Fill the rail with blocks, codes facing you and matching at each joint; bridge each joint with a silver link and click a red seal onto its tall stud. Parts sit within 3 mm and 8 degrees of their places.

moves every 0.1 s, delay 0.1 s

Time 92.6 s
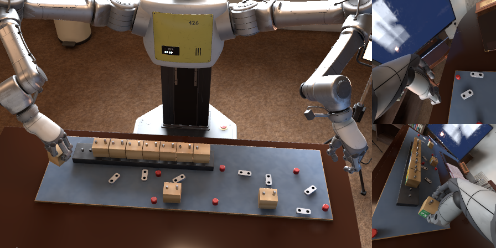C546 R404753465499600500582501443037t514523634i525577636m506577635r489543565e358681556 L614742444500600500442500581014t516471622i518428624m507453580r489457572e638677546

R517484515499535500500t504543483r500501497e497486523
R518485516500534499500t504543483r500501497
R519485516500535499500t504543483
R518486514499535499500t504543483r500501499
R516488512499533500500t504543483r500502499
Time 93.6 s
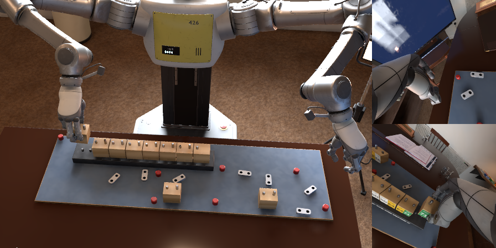C546 R419744477499600500493500400037t514523634i526576636m507577635r489547560e357674565 L614742444500600500442500581014t516471622i518428624m507453580r489457572e638677546

R499523501t504543483
R499520501t504543483
R500517501t504543483
R500510501t504543483
Rt504543483
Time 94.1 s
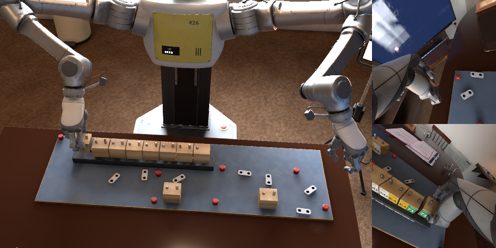C546 R419755477500600500493500400037t514523634i526576636m507577635r489547560e357678561 L614742444500600500442500581014t516471622i518428624m507453580r489457572e638677546

Rt504543483
Rt504543483
R500499501500500499500t504543483
R501499501499500498500t504543483
R502500501499500496500t504543483
R502501502499501495500t504543483
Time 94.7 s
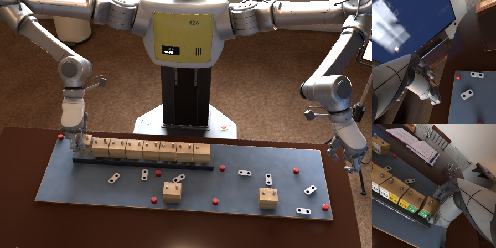C546 R419755477501600499493499400037t514523634i526576636m507577635r489547560e357679561 L614742444500600500442500581014t516471622i518428624m507453580r489457572e638677546

R502501502499501496500t503543483
R502503501499500497500t503543483
R501505501t503543483
R499507501t503543483
R499507501t503543483
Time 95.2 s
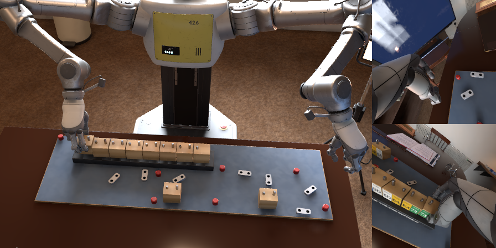C546 R420757477507600498493499400037t514523634i526576636m507577635r489547560e356680562 L614742444500600500442500581014t516471622i518428624m507453580r489457572e638677546

R500505501t503543483
Rt503543483
Rt503543483
Rt503543483
Rt502536488i497480495m500482494 L499499501
Rt500514497i499492498m500493498 L491504500
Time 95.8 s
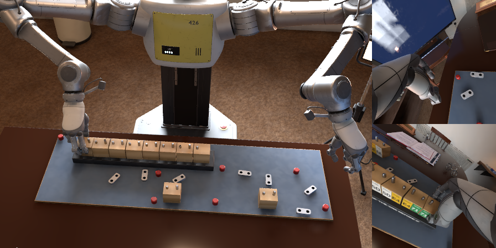C546 R420759477507600498493499400037t514523634i526576636m507577635r489547560e355681562 L614742444500600500442500581014t516471622i518428624m507453580r489457572e638677546

R500499501t500499500i500501500m499500500 L482511500499500499500
Rm499500500 L474521499498500499500
Rm500501500 L470527499498500499500
R500499501t500500499i500501500 L473523499498500499500
Rt500498500i500502500m500502500 L479515500498500499500
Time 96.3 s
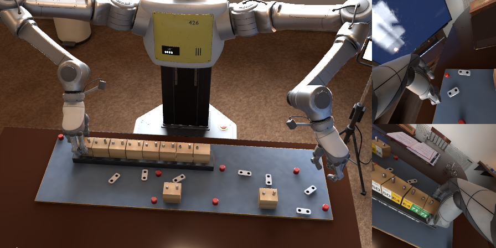C546 R420759477507600498493499400042t514520634i526578636m507579636r489547560e355681562 L603752443502600497442503581014t516471622i518428624m507453580r489457572e636679540

R500498501t499495500i500506500m500506500r500499503 L488506500
R500495501t499492500i500508500m500509500r500499505
R500484501i500508500m500509500r500499506
R499471500500499500500t499496500m500505500r500499506
R496459497500496501500t500499500r500499505e503482511
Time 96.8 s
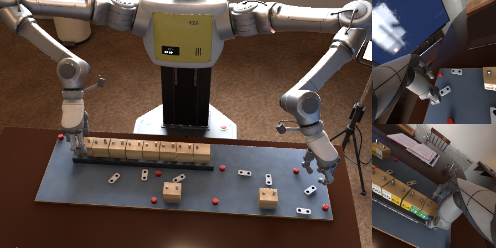C546 R420755477507600498493499400059t512513634i526587636m507588636r489546566e356680563 L598755442503600496442505581014t516471622i518428624m507453580r489457572e634681536

R492455493500493501500r500498504e503481512
R488463489500489501500t500501500r500498503
R485477485500485502500 L500500501
R483491483500483502500
R483499483500483502500
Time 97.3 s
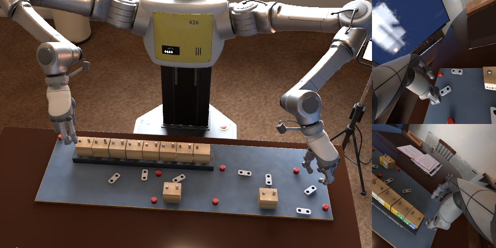C546 R414738471505600500513499401060t512513634i526588636m507589636r489543571e356673568 L599755442502600496442505581014t516471622i518428624m507453580r489457572e634681536

R483505484500483503500
R484507484499484503500
R484508484499484502500
R485508486499485502500
R488505489499488502500
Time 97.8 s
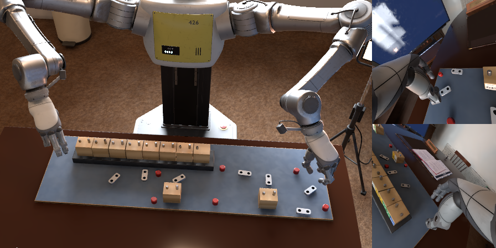C546 R406741462502600501542500409060t512513634i526588636m507589636r489543571e357674564 L599755442502600496442505581014t516471622i518428624m507453580r489457572e634681536

R491502493499492501500
R495500496500495501500
hold
R500499501500500500500
hold
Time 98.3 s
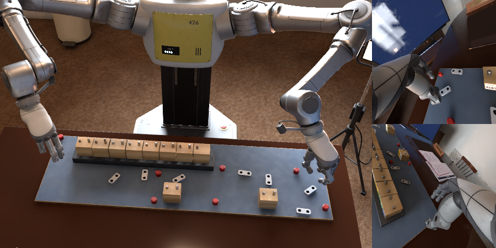C546 R402742459500600500552500414060t512513634i526588636m507589636r489543571e358675561 L599755442502600496442505581014t516471622i518428624m507453580r489457572e634681536

L500500501
L500510501
L500522501
L500532501
L500537501e496513488
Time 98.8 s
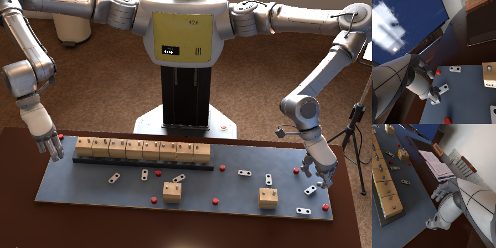C546 R402742459500600500552500414060t512513634i526588636m507589636r489543571e358675561 L599762442503600496442505581014t516471622i518428624m507453580r489457572e634683534

Re503497497 L500532501
L500521501
L501511502
hold
hold
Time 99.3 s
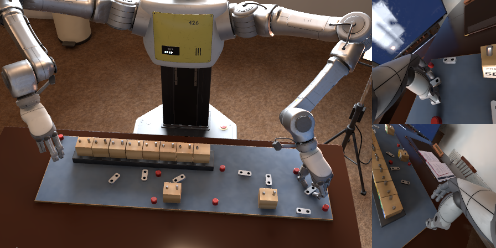C546 R402742459500600500552500414060t512513634i526588636m507589636r489543571e359674561 L598773443502600496442505581014t516470622i518428624m507453580r489457572e633688531

hold
Lt500499501i500502500
Lt501496501i501505500
hold
Lt501495500i501505500
L501502500500499499500t501495500i500505500
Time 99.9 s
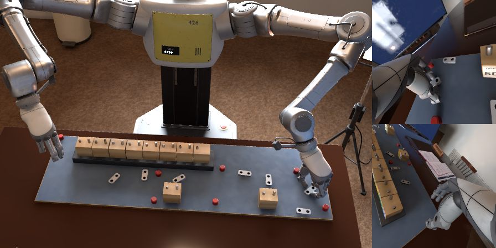C546 R402742459500600500552500414060t512513634i526588636m507589636r489543571e359674561 L598773443502600496442505581011t516469622i519432624m507453580r489457572e633688531

Li500505500
Lt500496500i500505500
Lt500499500i500501500
L500501501t500497499i501504498m500500499r500500498
L500498502t500494498i501506497m500500496r500500497
L500494501t500494498i501507497r500500497
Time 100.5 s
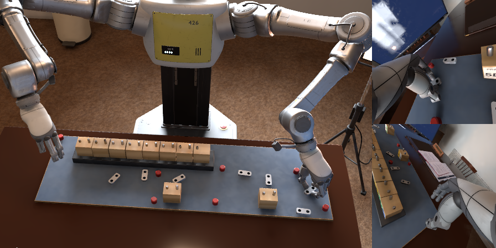C546 R402742459500600500552500414060t512513634i526588636m507589636r489543571e359674561 L599773442503600496441505581006t517466622i519435624m507453579r489457571e633688530

L500488501t500493498m500500496r500500497
L498483502500501500500t500493498m500500497r500500497
L488480505500503500500t500494499m500500497r500500497
L475480509500505500500m500500497r500500497
L462481513500508500500t500494498m500500497r500499497e493489495
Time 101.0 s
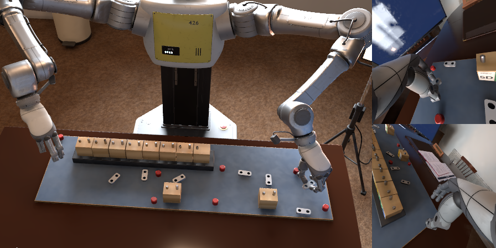C546 R402742459500600500551500414060t512513634i526588636m507589636r489543571e359674561 L595766444503600496443505582005t517465622i519436623m507453573r489457566e633685532

L452482515500511500500e490488492
L448483517501512500500t500494498m500500497r500499497e488490489
L447485518501512500500e487492487
L447486518500512500500e485492485
L446486517500512501500t500494498m500499498r500499498e482491483
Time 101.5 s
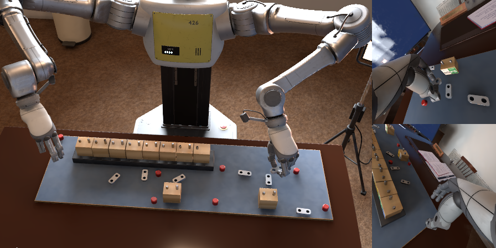C546 R402742459500600500551500414060t512513634i526588636m507589636r489543571e359674561 L569758452503600495461505592005t517465622i519436623m507453569r489455562e628680528

L447487517501512501500e479491482
L447488518501512500500e477491481
L447488518500512500500e475491480
L447488517500512501500e474490481
L447489518500512501500e470491480
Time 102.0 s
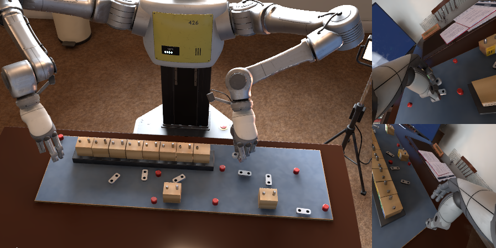C546 R402742459500600500551500414060t512513634i526588636m507589636r489543571e359674561 L540751461501600495483505598005t517465622i519436623m507452568r489454560e617675519

L448490518500512500500e469491481
L448492517501512500500e466493481
L451494516501511501500e467495483
L463499513500509501500e474499486
L476503509500506501500
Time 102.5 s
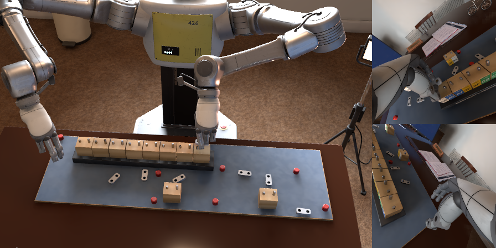C546 R402742459500600500551500414060t512513634i526588636m507589636r489543571e359674561 L512748470500600495504505600005t517465622i519436623m507452568r489454560e600670509

L488503505500503501500
hold
hold
hold
hold
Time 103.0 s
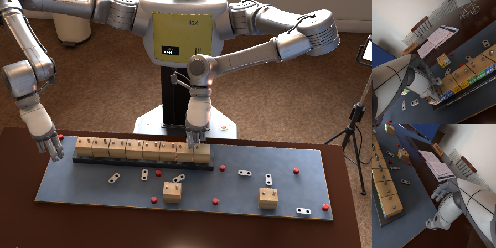C546 R402742459500600500552500414060t512513634i526588636m507589636r489543571e359674561 L507749471500600495508505600005t517465622i519436623m507452568r489454560e595671506

hold
L502500500
L503500500
hold
L501499501
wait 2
L501504501
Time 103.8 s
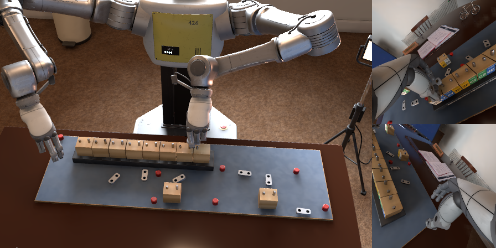C546 R402742459500600500551500414060t512513634i526588636m507589636r489543571e359674561 L508749471500600495508505600005t517465622i519436623m507452568r489454560e595671506

L501508501500499500500
L501510500
L501508500
L501508501
L501507501
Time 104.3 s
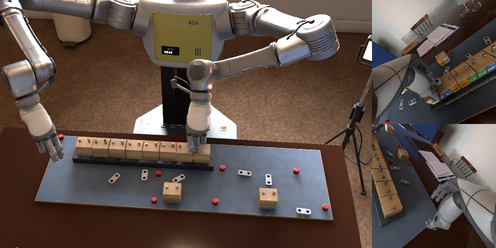C546 R402742459500600500551500414060t512513634i526588636m507589636r489543571e359674561 L508753471500600495507505600005t517465622i519436623m507452568r489454560e595674505

L501507501
L501507501
hold
L501501501
hold
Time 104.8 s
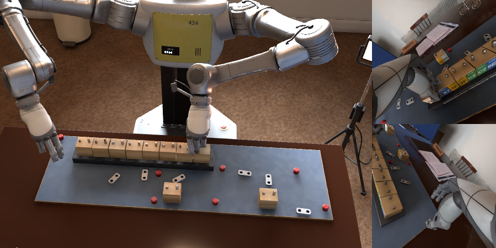C546 R402742459500600500551500414060t512513634i526588636m507589636r489543571e359674561 L508757471500600495507505600006t517465622i519436623m507452568r489454560e594676503

hold
hold
Rt500498501i499504501m500495498
Rt498491501i496512501m499480488
Rt497483501i494519500m499465470
Rt497481499i493518498m500465457
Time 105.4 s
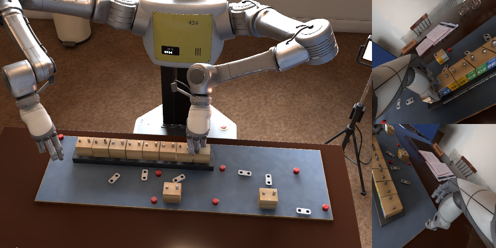C546 R402742459500600500551500414063t511507635i524597637m506576629r489543571e359674561 L508757471500600495507505600005t517465622i519436623m507452568r489454560e594676503

Rt498486498i494511497m502479458
Rm502492475
Rm500499490
Rm500500497
Rt500503501i499501500 Lt500495499i501504499m500499500r500499500
Rt501507501i499498500 Lt500498500i500501500m500499500
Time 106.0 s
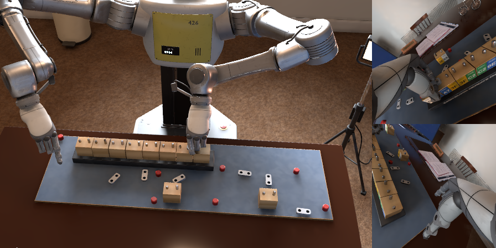C546 R402742459500600500552500414071t509490633i517607636m507547582r489543571e359674561 L508757471500600495507505600005t517465622i519436623m507452568r489454560e594676503

Rt502510501i500495500 L501499500t500501500i500499500m500501500r500501500
Rt502511500i500491500 Lm500501500r500501500
Rt501509499i500490499 Lt500501500i500499500
Rt502509498i500490497 Lt500501500i500499500
Rt502509495i500491494 L501499501t499503500i499497500
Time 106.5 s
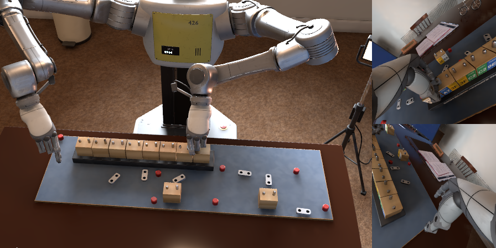C546 R402742459500600500551500414053t511503634i516598636m507547581r489543571e359674561 L508756471500600495507505600008t517467622i519435623m507452568r489455560e594676504

Rt502510492i500491491 L501498501t499505500i499495500
Rt502510490i500490491 L501494501i499497500
Rt502510493i500490494 L505483498t500502500i500497500m500500504r500501504e504488507
Rt502509496i501490497 L512473494t500499500i500498500m500501506r500501506e512482514
Rt501507499i501491499 L525472487m500500506r500500507e524487519
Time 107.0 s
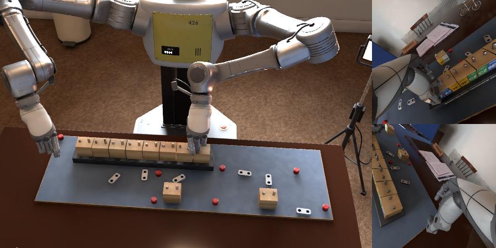C546 R402742459500600500552500414029t514519624i516582625m507547581r489543571e359674561 L508753470500600495507505600014t516472622i518430624m507453568r489455561e595674505

L537478481500501500500t500499500m500500507r500501506e533494523
Rt500503500 L544488477m500500506r500501505e536501523
Rt500503500 L546495475500502500500m500500505e534506521
Rt499498499i500496499 L546500474m500500503r500500502e531509519
Rt500506498i502489497m500500497r500501498 L545503475499501500500e527510518
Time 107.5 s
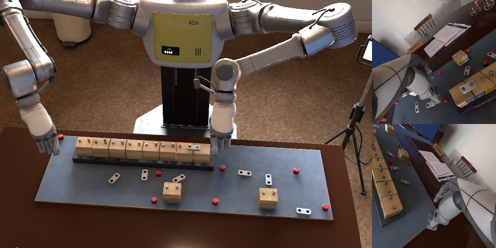C546 R402742459500600500552500414018t516526622i517573624m507547581r489543571e359674561 L527744460500600496509504600014t516471622i518428624m507453579r489457570e612671517

Rt500503500i500499500m500500499r500501500 L545506476499501500500e524511517
Rt501508499i501496499m500500499r500500499 L546507476e520510515
Rt500500501i499506502m500500502r500500501 L545507475500501500500
L544509475
Rm500500501r500500501 L544510476499501500500
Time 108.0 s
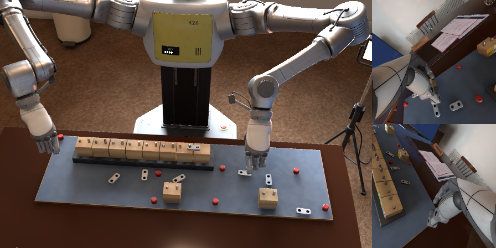C546 R402742459500600500552500414010t517532621i519568623m507547579r489544570e359674561 L551748446499600496511504599014t516470622i518428624m507453580r489456571e624676526

L544510476499502500500
L545509476e506506504
L544508476e503504502
L542506477499501500500e501504499
L540505478
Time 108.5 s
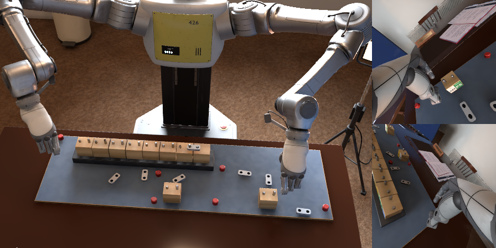C546 R402742459500600500551500414014t516529622i518572624m507547580r489544571e359674561 L575753432499600496513504599014t516470622i518428624m507453580r489456571e630680530

L533503482
L523501488
L512499494499501499500
hold
L500498501500500500500
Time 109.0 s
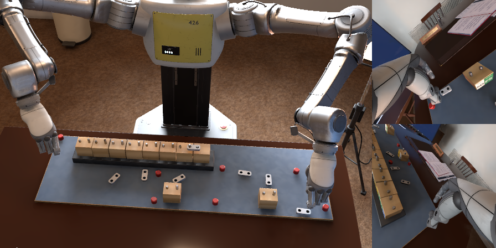C546 R402742459500600500551500414014t516529622i518572624m507547580r489544571e359674561 L590755423499600495515505599014t516470622i518428624m507453580r489456571e630682530

hold
L499499501
L499501501
L499512501
L499523501
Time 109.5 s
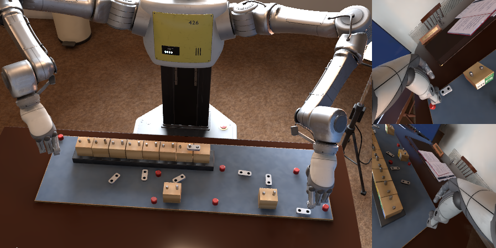C546 R402742459500600500551500414014t516529622i518572624m507547580r489544571e359674561 L590755423499600495515505599014t516470622i518428624m507453580r489456571e630682529

L500533501
L500536501
L500531501e498515492
L500521501
L500509501
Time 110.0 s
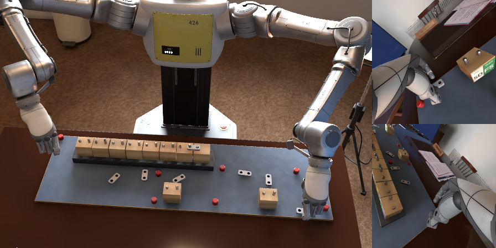C546 R402742459500600500551500414014t516529622i518572624m507547580r489544571e359674561 L590771423499600496515504599014t516470622i518428624m507453580r489456571e630689526

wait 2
L500501501t500501501
Lt500500501i500502500
Lt500497501i500505500
Lt500497501
Lt501497501i501505500
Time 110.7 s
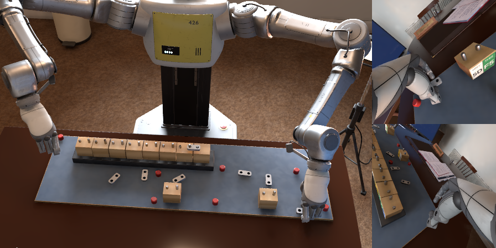C546 R402742459500600500552500414014t516529622i518572624m507547580r489544571e359674561 L590774423499600495515505599012t516470621i518430624m507453580r489456571e630691526

L500501501500499499500t501496500i500500499
hold
L500501501500500500500t501496500
hold
L500501500t501496501
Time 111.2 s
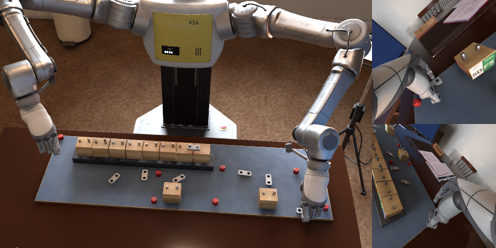C546 R402742459500600500552500414014t516529622i518572624m507547580r489544571e359674561 L590774424500600496514504599010t517468622i518430624m507453580r489456571e630691526

hold
Lt501496500
L500501500t501495500
hold
Lt501496500
Lt501496500
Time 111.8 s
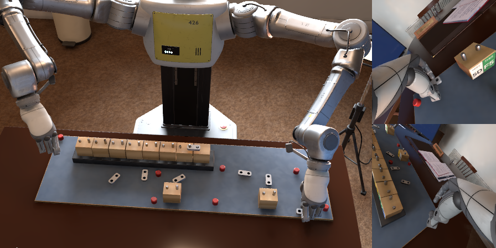C546 R402742459500600500552500414014t516529622i518572624m507547580r489544571e359674561 L590774423499600496515504599007t517464622i518430623m507453580r489456571e630690525

Lt501496500
L500500501t501496500
L500496501t500500501
L500492500t500498499i500503499m500500499r500500499
L500487500t500495498i501507498m500500497r500500497
L499483502t500493498i501507498m500500496
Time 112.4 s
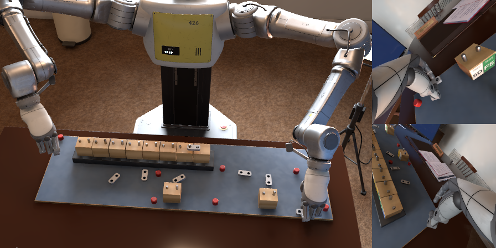C546 R402742459500600500551500414014t516529622i518572624m507547580r489544571e359674561 L590772423499600496515504599005t518462622i518430623m507453580r489456571e630690526

L496476504t500495498r500500497
L490470506t500501502i500499502m500500503r500500503
L478468512500499500500t500499502i500501502e497483504
L466470518i500502502r500500503
L458475522500499500500t500496500i500504500
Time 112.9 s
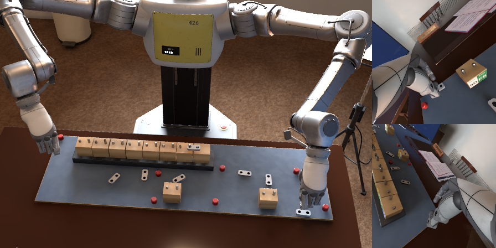C546 R402742459500600500552500414014t516529622i518572624m507547580r489544571e359674561 L585760426499600495514505599000t518458622i519435623m507454579r489457571e630683529

L455481524i500505500
L454486524500499500500i500505500
L453489524i501505500e487491489
L453491525501499500500i500501499
L452492525t501496499i501504498m500500499r500500499
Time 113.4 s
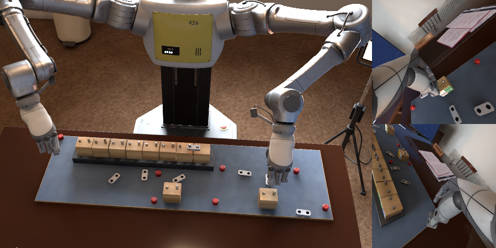C546 R402742459500600500552500414014t516529622i518572624m507547580r489544571e359674561 L561750438500600494512506599000t519455622i519441624m507453580r489456571e627679527

L453494525501499500500m500500497r500500497
R501499501 L453495525r500500497e477493481
L453496525500499501500m500500497r500500497e474491480
L452496525m500500497r500499497
L453497525500499500500
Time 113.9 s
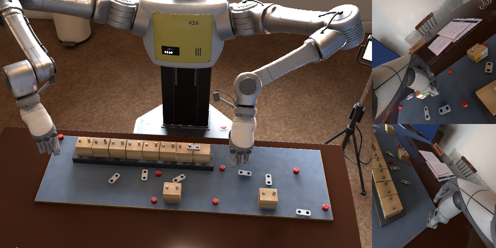C546 R402742459500600500551500414014t516529622i518572624m507547580r489544571e359674561 L536747451500600495510505599000t519454622i520441624m507453577r489456568e616674519

L452497525i500503499m500499498
L452498525501499500500t500498499r500500499e460491479
L453499525501499500500e457491480
L455500524500499500500i501503498e457495481
L459502523e458498483
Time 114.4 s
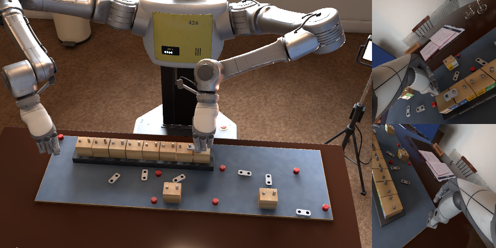C546 R402742459500600500551500414014t516529622i518572624m507547580r489544571e359674561 L510746464500600495508505600000t519454622i519441624m507452574r489456566e597670508

L469505518e466499488
L480507512500499501500i500502499
L491505506
hold
hold
